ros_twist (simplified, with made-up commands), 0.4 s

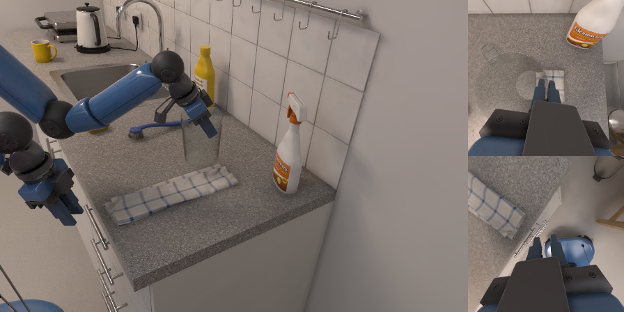R 458 50 84, 26 17 -95, 3 -99 -17, 21. L 681 381 156, 40 34 -86, 56 -83 -6, 8. Camera 878 -470 631, -12 84 -53, 98 19 7

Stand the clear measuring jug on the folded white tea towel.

right_twist: {linear: {x: 0.000, y: 0.000, z: 0.000}, angular: {x: 0.00, y: 0.00, z: 0.00}}
right_gripper: {position: 0.021}
left_twist: {linear: {x: -0.064, y: -0.223, z: 0.004}, angular: {x: 0.00, y: 0.00, z: -0.06}}
left_gripper: {position: 0.000}
